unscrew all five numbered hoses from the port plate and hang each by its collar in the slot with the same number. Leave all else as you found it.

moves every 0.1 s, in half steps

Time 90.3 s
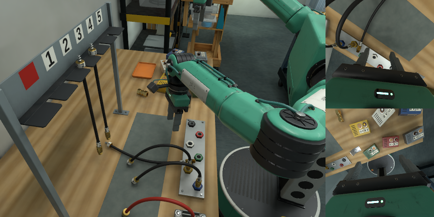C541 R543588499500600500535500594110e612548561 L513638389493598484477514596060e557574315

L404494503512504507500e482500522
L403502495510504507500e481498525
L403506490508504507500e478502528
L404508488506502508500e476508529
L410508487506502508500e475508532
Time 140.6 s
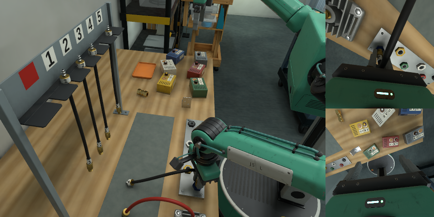C541 R543588499500600500535500594110e612548561 L532657343500600500472500596017e600575286

L502500504501390502500
L502500504500394500500
L502500504500420500500
L500500504498450501500
L500500504500478500500
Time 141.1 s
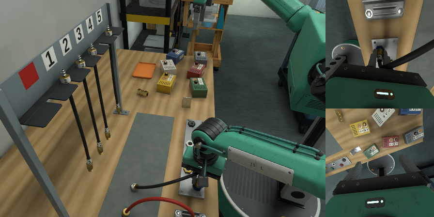C541 R544588499500600500535500594110e612548561 L532657343500600500407500536017e600575286

L500500504500494500500
hold
hold
L500500504501546502513
L500500504501592502500e497514499
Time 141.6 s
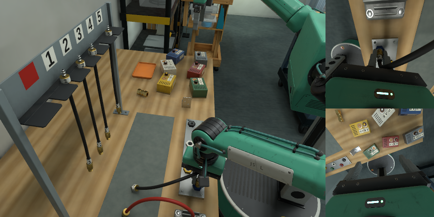C541 R544588499500600500535500594110e612548561 L532657343500600500411500546018e600574286

L502500504500610500500
L503498501500610500500
L504498500500608500500
L503498501500610500500
L503498501500608500500
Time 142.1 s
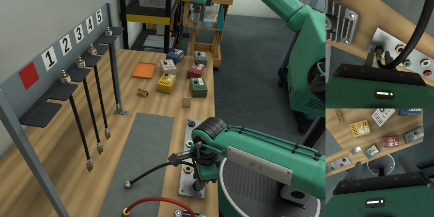C541 R544588499500600500535500594110e612548561 L532657344500600500496500600030e600576286

L501498502500608500500
L503496501500610500500
L502498499500610500500
L502498499500608500500
L503498501500608500500
